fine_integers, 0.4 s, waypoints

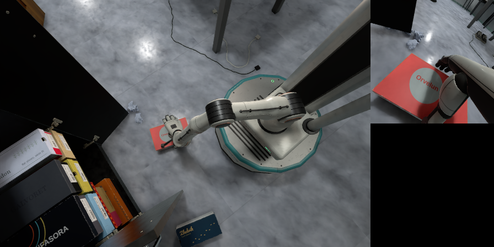R 523 -370 80, 15 2 -99, -30 -95 -6, 136, tips 21 -38 162, 30 169 163, 6 170 164, -18 171 159, -40 164 133. Base. Camera 591 -46 1468, -14 -22 -97, -77 63 -3
52327,-37012,8026,-30527,4843,-2331,13630,2072,-3765,16227,2979,16941,16255,599,17029,16369,-1768,17083,15863,-3960,16434,13280,0,0,0

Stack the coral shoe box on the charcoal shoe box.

52332,-36933,6998,-30531,4849,-2340,13630,2108,-3776,16214,2975,17006,16299,600,17029,16364,-1768,17099,15857,-3983,16667,13068,15,5,2
